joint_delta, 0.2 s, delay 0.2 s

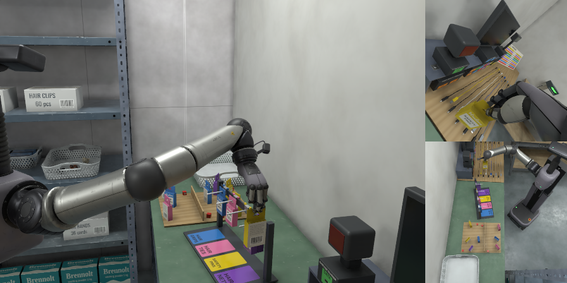R joints 151 64 33 66 -106 -116 108, 388 -558 338, 0 0 -100, -61 -79 0, 0, tips 12 34 105, 20 44 105, 5 45 105, -9 36 48. Torso joints 821. Base. Camera -347 -902 721, 81 53 -26, 55 -84 1

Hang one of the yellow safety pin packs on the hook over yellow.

R517503481667521592476500t500508497i499497499m500496498r500500500 B500500500
